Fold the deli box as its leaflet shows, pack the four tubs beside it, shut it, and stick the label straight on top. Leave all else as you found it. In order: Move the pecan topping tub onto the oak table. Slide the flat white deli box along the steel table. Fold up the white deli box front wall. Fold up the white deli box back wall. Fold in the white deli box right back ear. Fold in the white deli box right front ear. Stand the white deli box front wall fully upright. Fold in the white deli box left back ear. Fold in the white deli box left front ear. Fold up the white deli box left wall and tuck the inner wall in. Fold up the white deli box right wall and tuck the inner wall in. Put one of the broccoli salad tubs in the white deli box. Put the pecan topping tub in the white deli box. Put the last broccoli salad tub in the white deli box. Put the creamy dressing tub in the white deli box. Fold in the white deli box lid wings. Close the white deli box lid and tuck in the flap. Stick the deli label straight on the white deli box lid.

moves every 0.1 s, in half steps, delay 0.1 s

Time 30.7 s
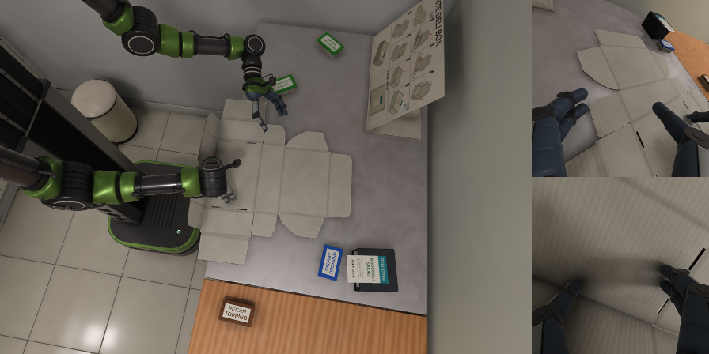C570 R461766341510599502541497409108t500437646i512562647m488563646e379691314 L503749392548559435444464426089t500554646i512447647m488447647e410686428

R490516499496500465500m500496502 L500524500
R488516501493500457500 L498528500
R488518501493500453500 L498530500
R488518501493500453500t500498500m500496502 L500532500500498500500
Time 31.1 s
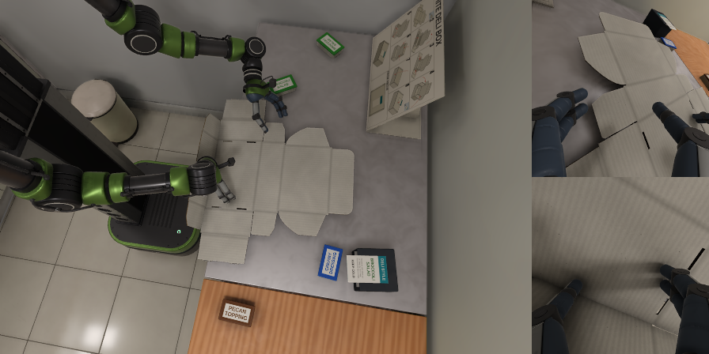C570 R460765342528596499539487409108t500438646i512562647m488563647e366693313 L503753392548559435444463426089t500554646i512447647m488447647e413685428

R492516499494498461500t500498499m500495502 L502532500
R496516498497498475500 L502532500
Rm500497501 L502526500
Rt500504501i500497501m500495501
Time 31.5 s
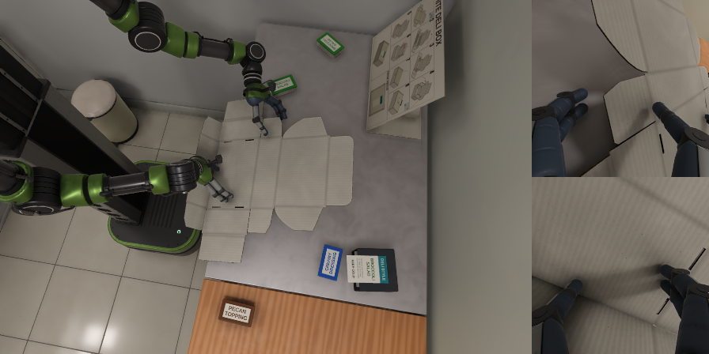C570 R459766342546589496536477410108t500437646i512562647m488564647e358693312 L503757392549558435445463425089t500554646i512447647m488447647e416683429

Rt500507502i500495501m500494501 L500508498
Rt500506502i500496501m500495501
Rt500504501i500499500m500496501
Rt500502501
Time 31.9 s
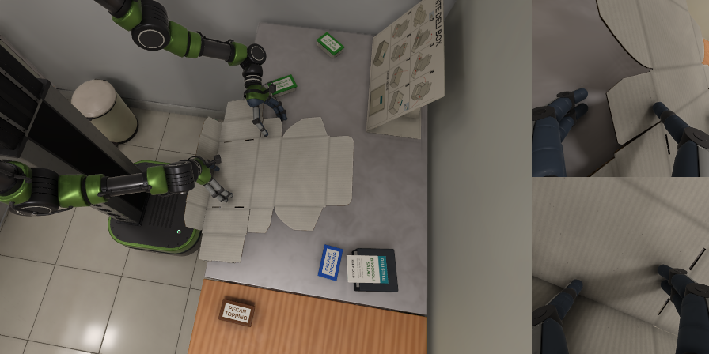C570 R459766342547588497536477410106t500438646i512558648m488565646e357693311 L503759392549558435445463425090t500555646i512447647m488447647e418682429

Rt500501500i500502499m500497500 L499502494
L495502471502502498500
Ri500502500m500497501 L492504445504504496500t500499500
L488504424505506494500
